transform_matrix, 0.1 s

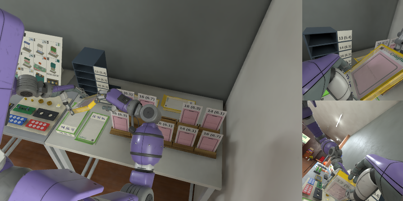R 469 12 221, 3 76 -64, 7 64 76, 24, tips 15 28 124, 24 66 126, 6 66 125, -10 40 66. L 477 145 144, 1 -57 -82, -100 4 -4, 90, tips 14 4 124, 21 -103 125, 3 -100 126, -13 -100 122. Base. Camera 12 -379 857, 64 25 -72, 40 -91 5
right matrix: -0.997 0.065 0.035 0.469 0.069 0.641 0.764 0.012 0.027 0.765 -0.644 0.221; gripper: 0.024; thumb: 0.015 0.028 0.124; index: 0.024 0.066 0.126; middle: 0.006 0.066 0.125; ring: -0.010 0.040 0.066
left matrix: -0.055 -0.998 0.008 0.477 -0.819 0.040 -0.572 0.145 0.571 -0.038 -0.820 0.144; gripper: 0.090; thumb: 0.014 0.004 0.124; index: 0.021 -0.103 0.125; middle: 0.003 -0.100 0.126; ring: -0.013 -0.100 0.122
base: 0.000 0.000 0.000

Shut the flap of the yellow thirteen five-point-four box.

right matrix: -0.997 0.066 0.035 0.469 0.069 0.642 0.764 0.007 0.028 0.764 -0.645 0.226; thumb: 0.015 0.027 0.124; index: 0.024 0.066 0.125; middle: 0.006 0.067 0.125; ring: -0.010 0.041 0.065
left matrix: -0.057 -0.998 0.008 0.477 -0.819 0.042 -0.572 0.145 0.571 -0.039 -0.820 0.145; gripper: 0.075; thumb: 0.015 -0.037 0.123; index: 0.020 -0.086 0.129; middle: 0.004 -0.085 0.126; ring: -0.012 -0.091 0.123
